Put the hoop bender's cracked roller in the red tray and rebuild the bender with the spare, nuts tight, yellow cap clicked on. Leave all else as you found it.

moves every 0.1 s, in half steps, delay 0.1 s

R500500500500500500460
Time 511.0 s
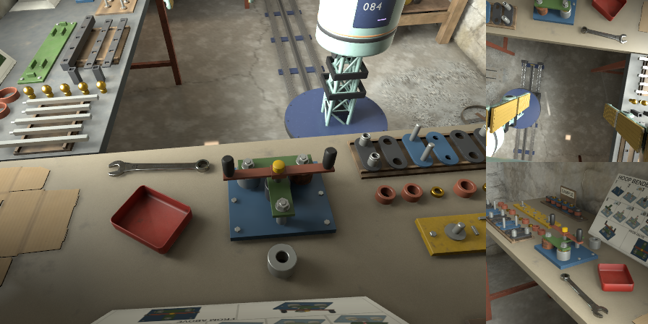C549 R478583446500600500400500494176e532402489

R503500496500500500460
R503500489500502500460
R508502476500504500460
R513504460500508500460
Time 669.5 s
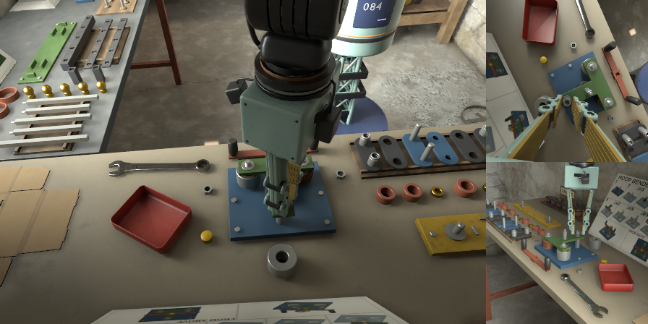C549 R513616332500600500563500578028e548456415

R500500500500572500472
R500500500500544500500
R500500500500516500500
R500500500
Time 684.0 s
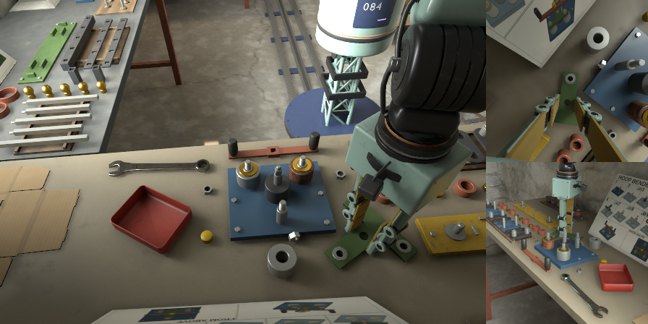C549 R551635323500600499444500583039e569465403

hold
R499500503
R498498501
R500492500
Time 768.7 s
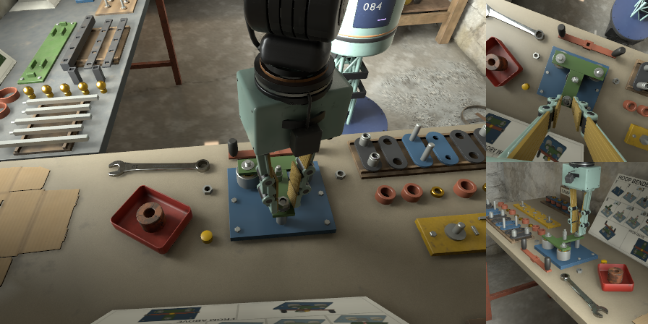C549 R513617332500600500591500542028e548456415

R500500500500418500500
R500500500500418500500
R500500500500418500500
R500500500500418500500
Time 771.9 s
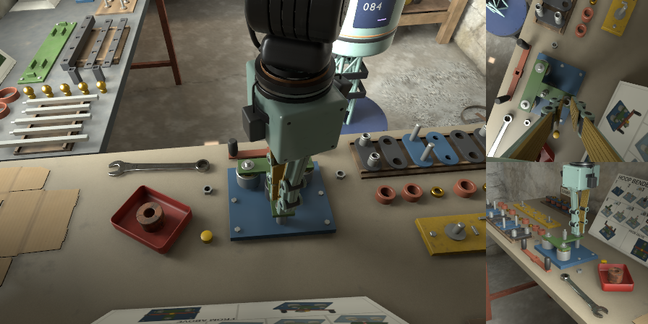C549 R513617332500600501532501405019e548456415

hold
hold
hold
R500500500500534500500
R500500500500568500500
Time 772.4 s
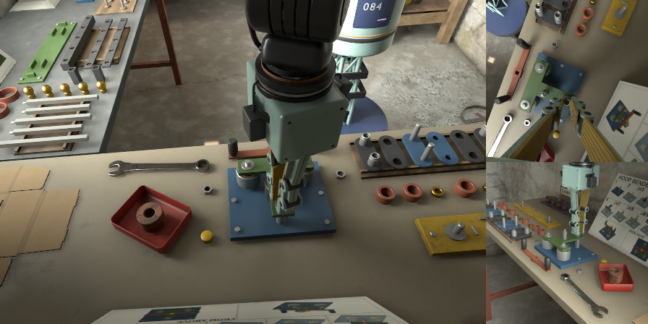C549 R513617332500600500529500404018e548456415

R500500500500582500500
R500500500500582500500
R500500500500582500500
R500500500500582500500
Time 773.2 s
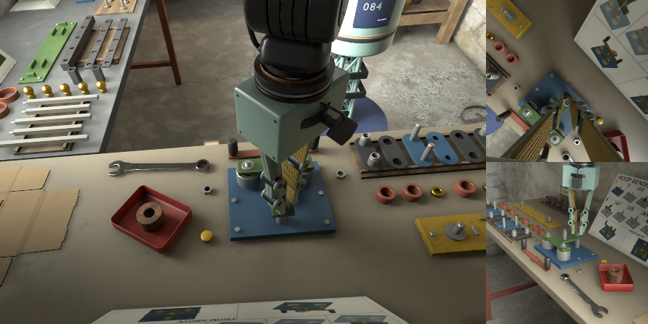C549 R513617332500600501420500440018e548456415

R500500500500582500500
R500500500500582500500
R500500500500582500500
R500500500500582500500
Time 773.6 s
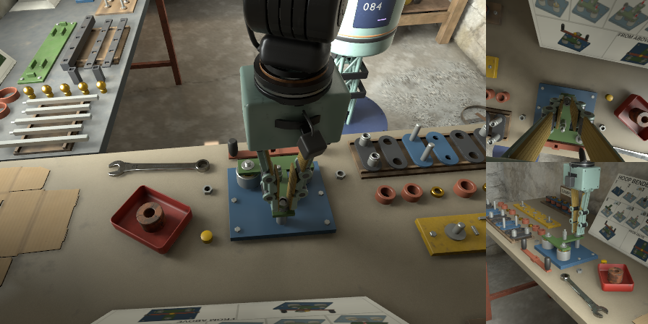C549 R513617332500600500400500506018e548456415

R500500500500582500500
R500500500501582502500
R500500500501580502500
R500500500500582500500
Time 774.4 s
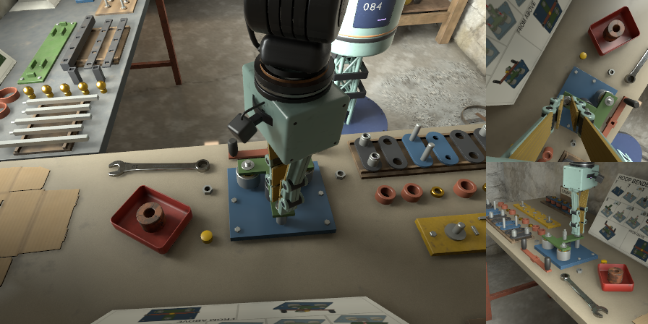C549 R513617332500600500473500596018e548456415

R500500500500580500500
R500500500500580500500
R500500500500582500500
R500500500500582500500
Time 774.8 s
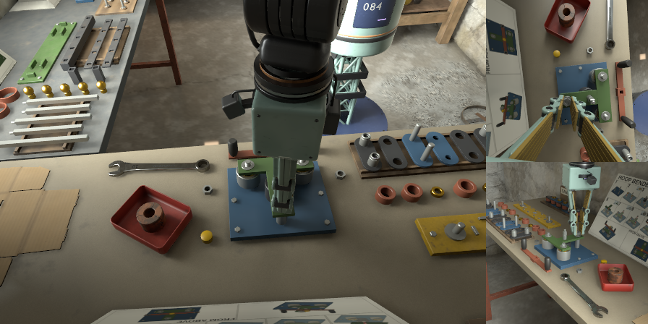C549 R513617332500600500525500597018e548456415

R500500500500582500500
R500500500501582502500
R500500500500582500500
R500500500500582500500
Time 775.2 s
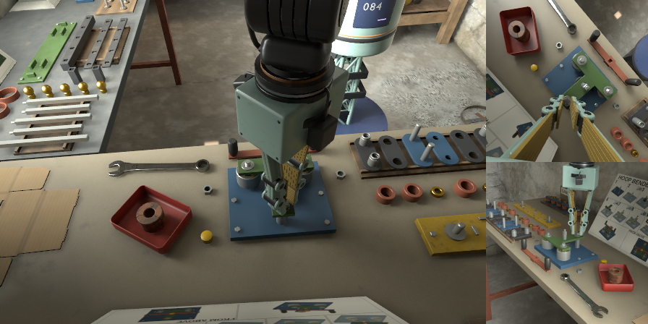C549 R513617332500600500582500558018e548456415

R500500500500582500500
R500500500500582500500
R500500500500580500500
R500500500500572500510
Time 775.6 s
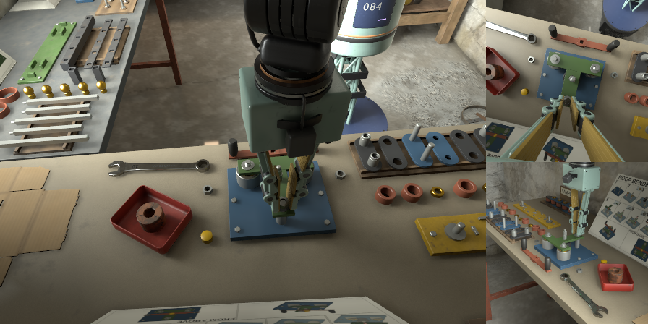C549 R513617332500600500600500500018e548456415

R500500500500544500500
R500500500500516500500
hold
hold
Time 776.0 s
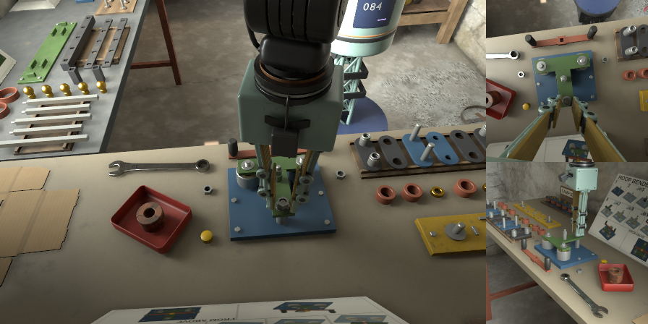C549 R513617332500600500598500480028e548456415

hold
hold
R500500500500466500500
R500500500500432500500
R500500500500418500500
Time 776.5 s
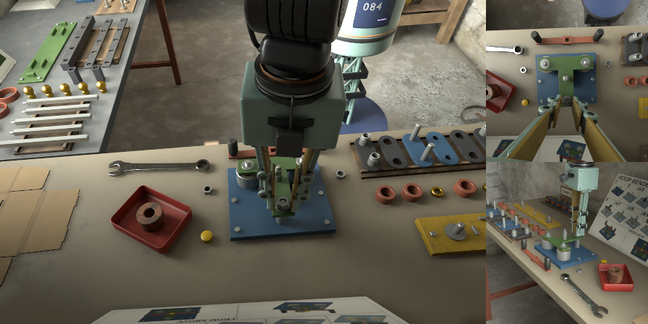C549 R513617332500600500600500497028e548456415

R500500500500418500500
R500500500500418500500
R500500500500418500500
R500500500500418500500
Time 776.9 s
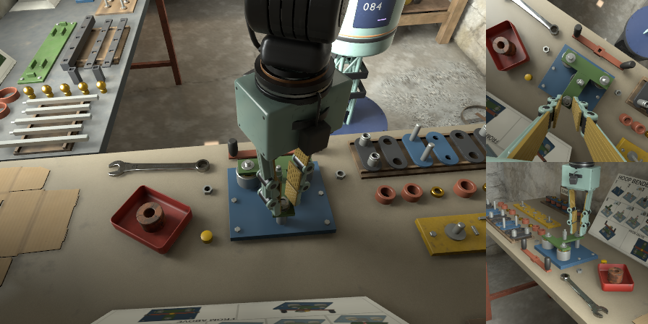C549 R513617332500600500583500555028e548456415

R500500500500418500500
R500500500500418500500
R500500500500418500500
R500500500500418500500
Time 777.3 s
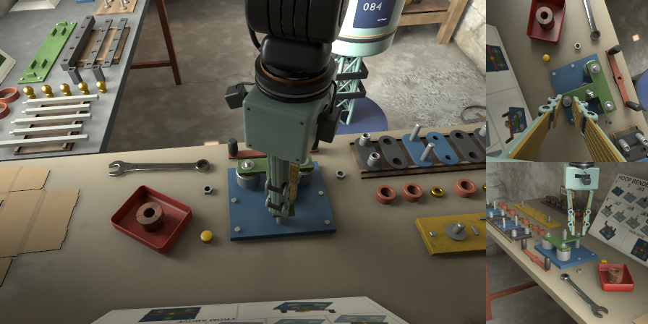C549 R513617332500600500536500593028e548456415

R500500500500418500500
R500500500500420500500
R500500500500420500500
R500500500500418500500
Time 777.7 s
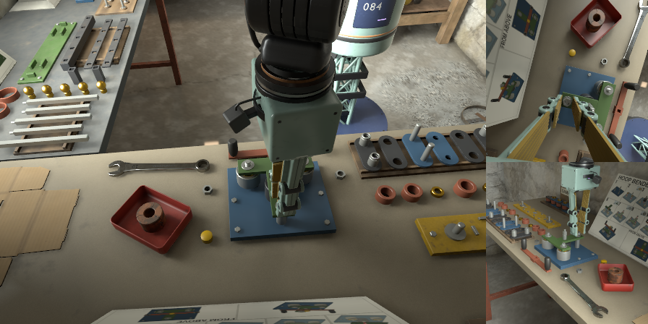C549 R513617332500600500475500597028e548456415

R500500500502418499500
R500500500502418499500
R500500500500418500500
R500500500500418500500
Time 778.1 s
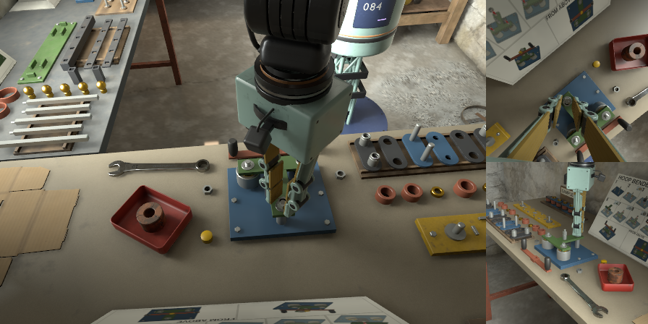C549 R513617332500600501424500564028e548456415

R500500500500418500500
R500502500500418500500
R501500502500418500500
R500500500500420500500
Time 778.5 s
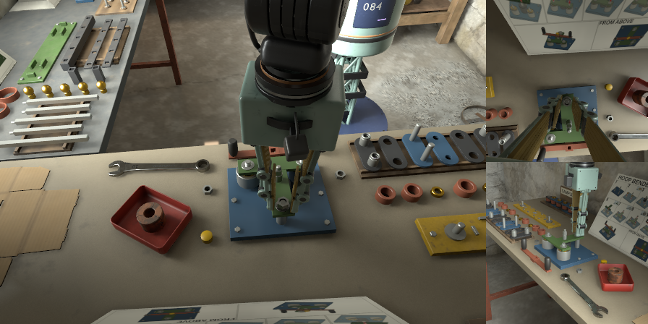C549 R513617332500600500400500500028e548456415

R500500500500420500500
R500500500500418500500
R500500500500418500500
R500500500500418500500
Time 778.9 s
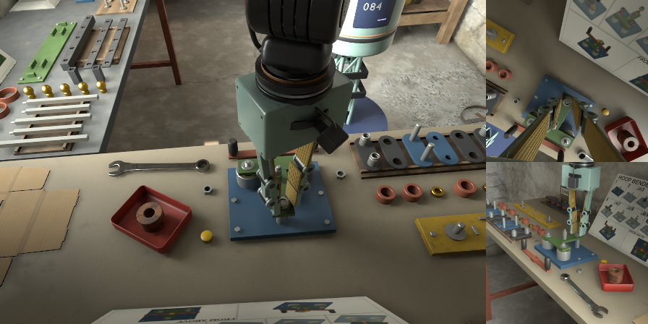C549 R513617332500600500418500443028e548456415

R500500500500418500500
R500500500500418500500
R500500500500418500500
R500500500500418500500
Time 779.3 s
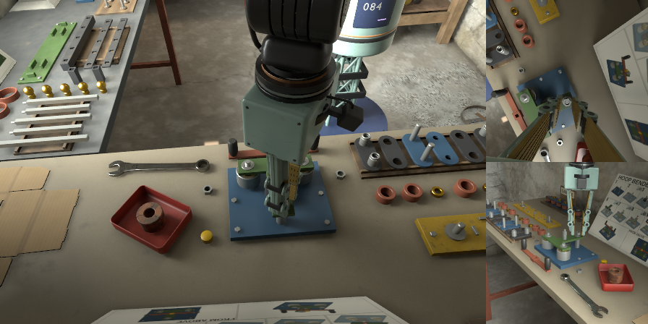C549 R513617332500600500466500406028e548456415

R500500500500418500500
R500500500500420500500
R500500500500428500472
R500498500500456500500
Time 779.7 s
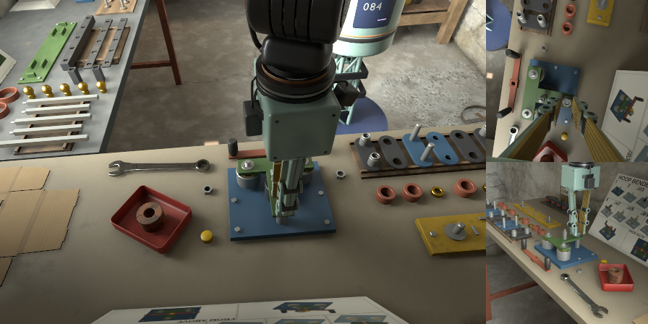C549 R513617332500600500519500402028e548456415

R500498500500484500500
R500500500
hold
hold
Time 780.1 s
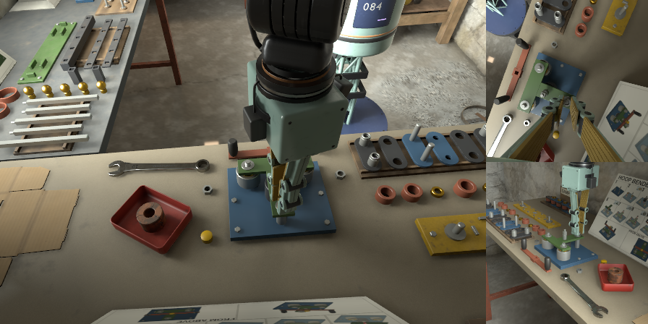C549 R513617332500600500532500405018e548456415

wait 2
R500500500500534500500
R500500500500568500500
R500500500500582500500
R500500500500582500500
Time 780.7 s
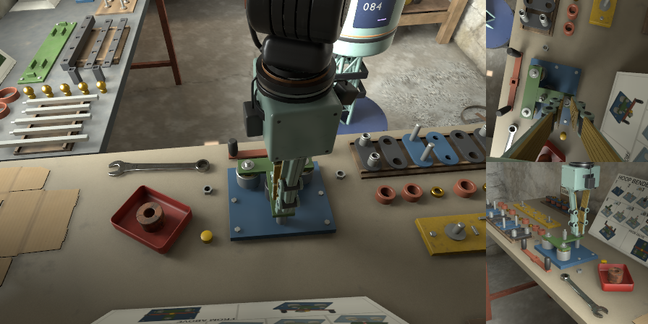C549 R513617332500600500507500400018e548456415

R500500500500582500500
R498500501500582500500
R498500501500580500500
R500500500500580500500
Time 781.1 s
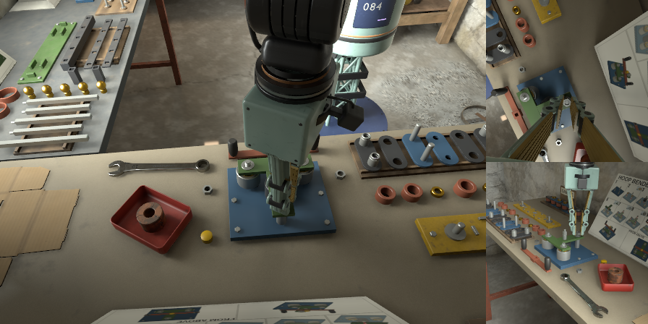C549 R513617332500600500442500419018e548456415

R500500500500582500500
R500500500500582500500
R500500500500582500500
R500500500500582500500
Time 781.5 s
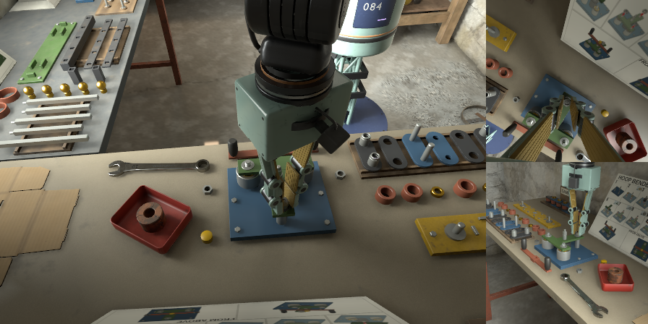C549 R513617331500600500406500467018e548456415

R500500500500582500500
R501500502500582500500
R501500502500582500500
R501500502500582500500
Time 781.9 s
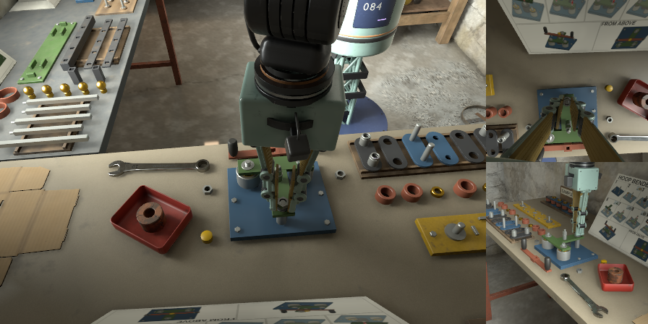C549 R513617331500600500402500521018e548456415

R500500500500582500500
R500500500500582500500
R500500500500582500500
R501500502500582500500
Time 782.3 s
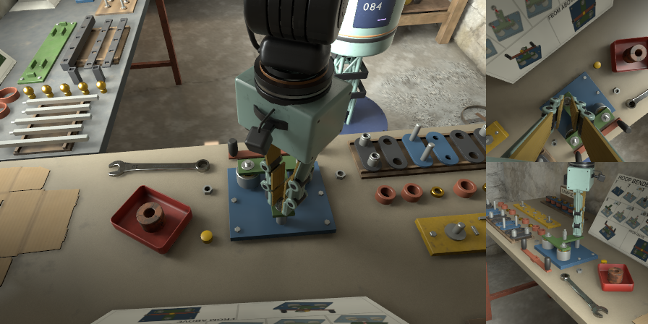C549 R513617332500600500432500573018e548456415

R500500500500582500500
R500500500500582500500
R500500500500582500500
R500500500500582500500
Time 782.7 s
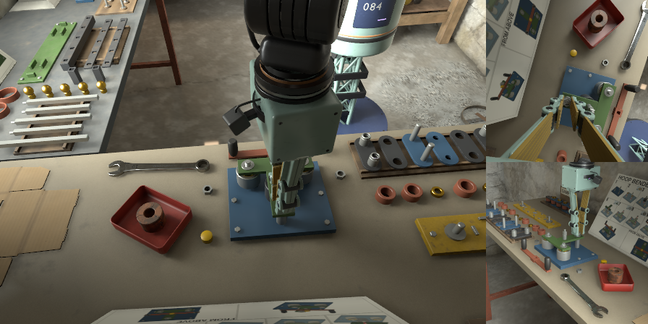C549 R513617332500600500487500599018e548456415

R502500499500580500500
R502500499500582500500
R500500500500582500500
R500500500500582500500
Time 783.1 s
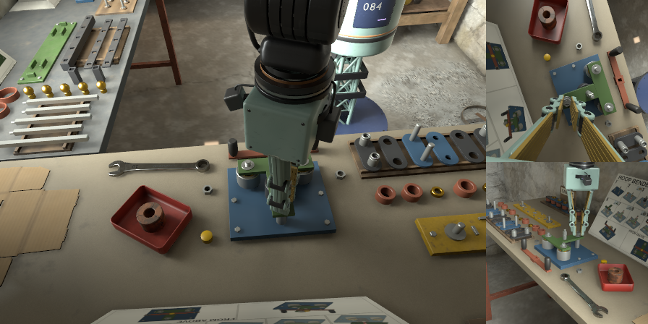C549 R513617332500600500547500588018e548456415

R500500500500582500500
R502500499500582500500
R500500500500582500500
R500500500500582500500
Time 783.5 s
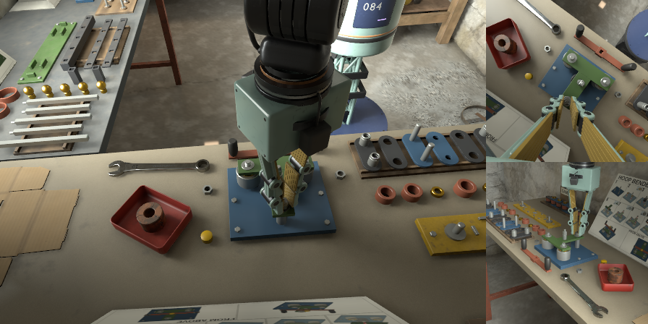C549 R513617332500600500589500545018e548456415

R500500500500582500500
R500500500500572500510
R500500500500544500500
R500500500500516500500
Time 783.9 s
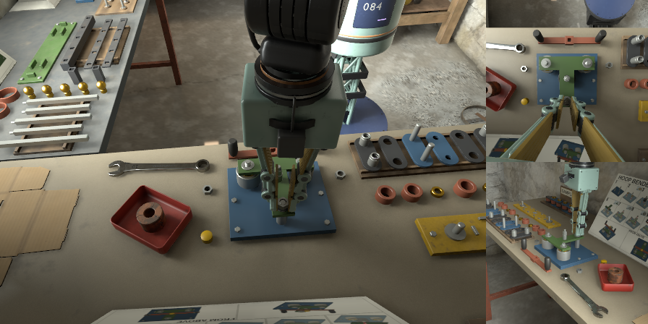C549 R513617332500600500599500483018e548456415

hold
hold
hold
hold
R500500500500466500500
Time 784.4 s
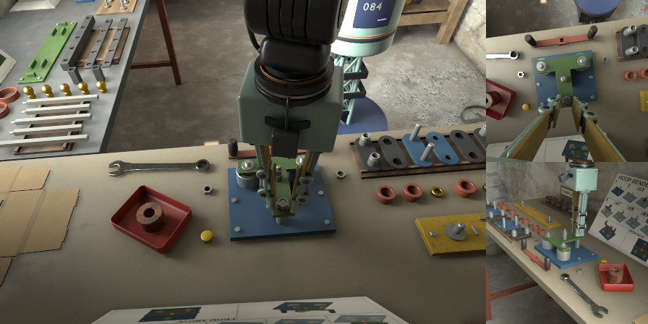C549 R513617332500600500598500480028e548456415

R500500500500432500500
R500500500500418500500
R500500500500418500500
R500500500500418500500
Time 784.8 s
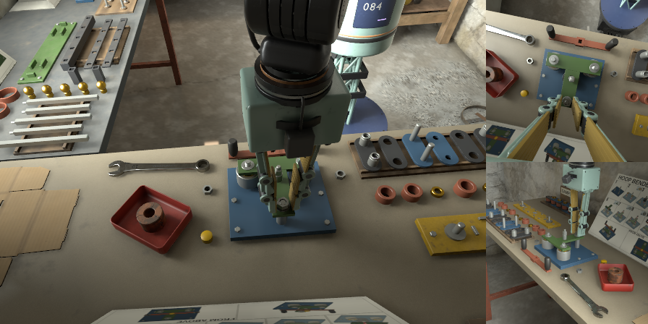C549 R513617332500600500598500520028e548456415

R500500500500418500500
R500500500500418500500
R499500498500418500500
R499500498500418500500
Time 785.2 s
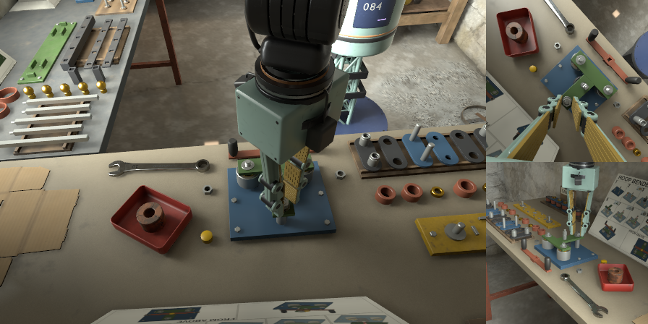C549 R513617332500600500568500573028e548456415

R500500500500418500500
R501500502500418500500
R500500500500418500500
R500500500500418500500
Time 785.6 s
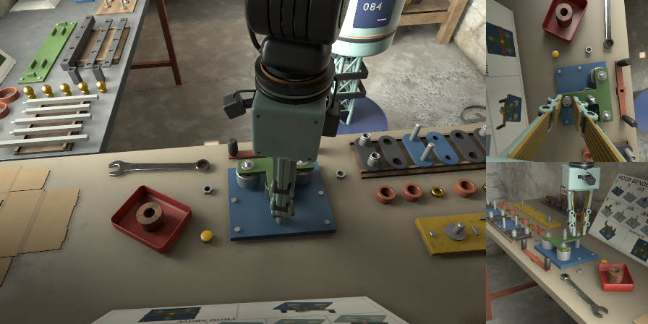C549 R513617332500600500513500599028e548456415

R500500500502418499500
R500500500502418499500
R501500497500420500500
R500500500500420500500
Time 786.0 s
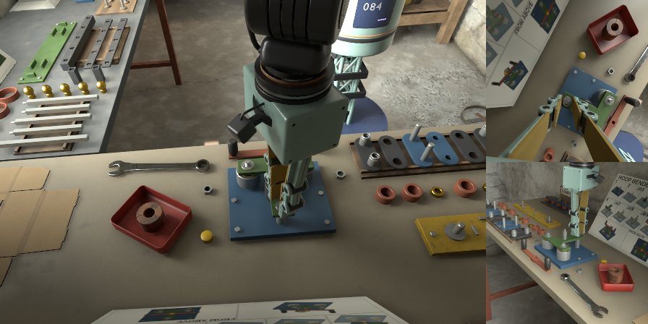C549 R513617332500600501453500588028e548457415

R500500500500418500500
R500502500500418500500
R501500502500418500500
R500500500500418500500
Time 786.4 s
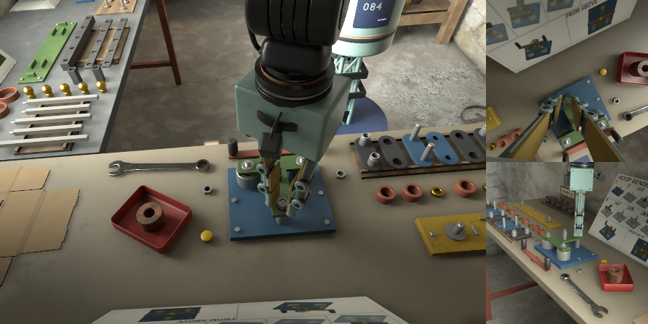C549 R513618331500600500411500545028e548457414

R500500500500418500500
R500500500500418500500
R500498500500420500500
R500500500500420500500
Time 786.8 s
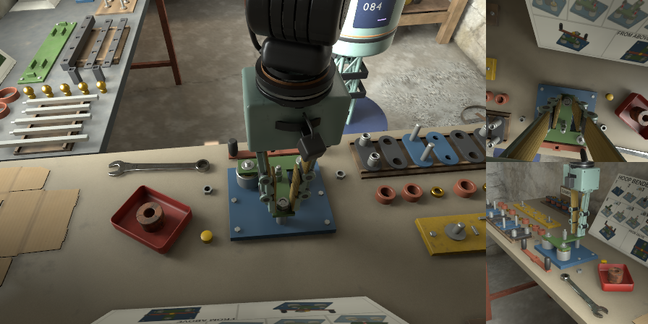C549 R513617332500600500403500477028e548456415

R500500500500418500500
R500500500500418500500
R500500500500418500500
R500500500502420499500
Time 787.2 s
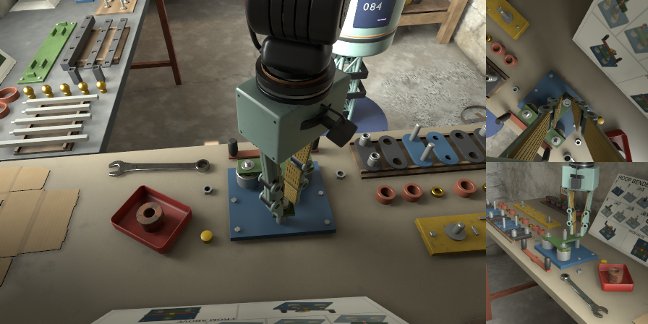C549 R513617332500600500428500430028e548456415

R500500500502418499500
R500500500500418500500
R500500500499418498500
R500500500499418498500
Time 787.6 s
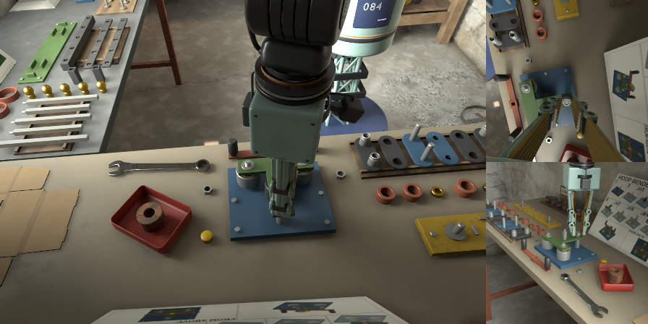C549 R513617332500600500489500401028e548457415

R500500500500428500472
R500500500500456500500
R500500500500484500500
hold
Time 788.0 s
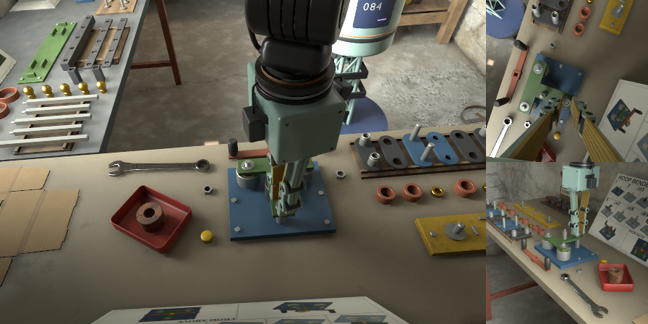C549 R513617332500600501531501405019e548457415

hold
hold
hold
R499500498500534500500
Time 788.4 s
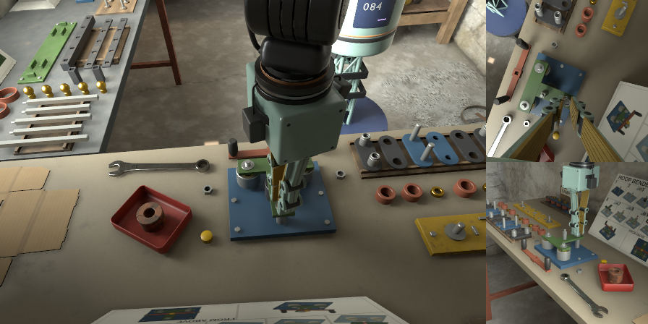C549 R513617332500600500532500405018e548457415

R499500498500568500500
R499500498500582500500
R499500498500584500500
R499500498500584500500
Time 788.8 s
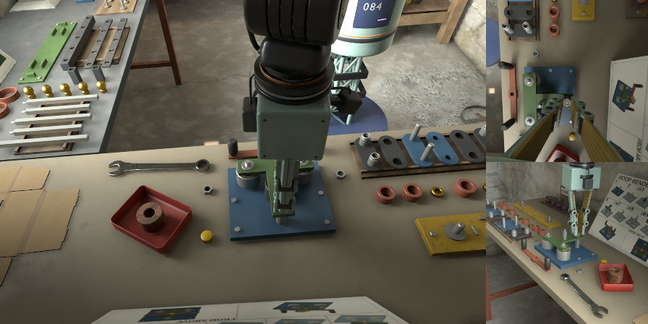C549 R513617332500600501485501401018e548457415

R500500500500584500500
R500500500501582502500
R500500500501582502500
R500500500500582500500
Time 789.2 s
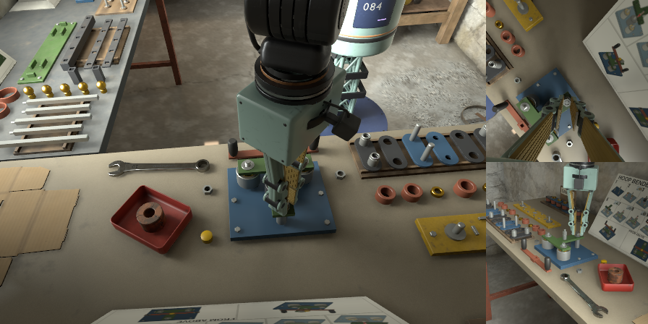C549 R513617331500600501430500428018e548457415

R500500500500582500500
R500500500500582500500
R500500500500582500500
R500500500500582500500
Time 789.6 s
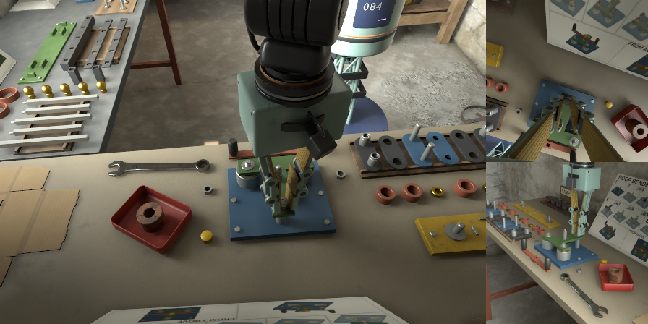C549 R513617331500600500402500482018e548457414

R500500500500582500500
R500500500500582500500
R500500500500582500500
R500500500500582500500
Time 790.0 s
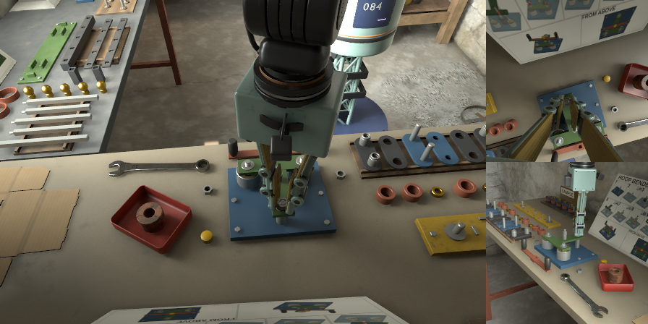C549 R513618331500600500410500543018e548457415

R500500500501582502500
R502500499501580502500
R502500499500582500500
R502500499500582500500
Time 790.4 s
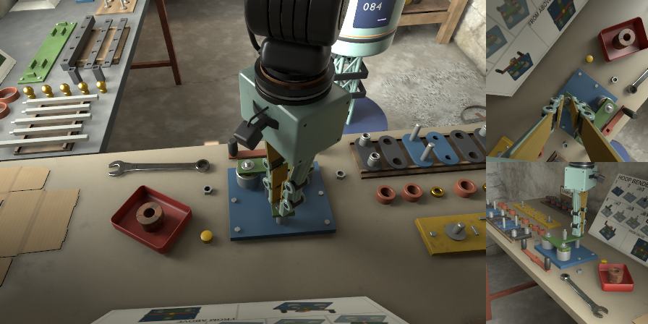C549 R513618332500600500458500591018e548457415

R502500499500582500500
R502500499500582500500
R502500499500582500500
R502500499500582500500
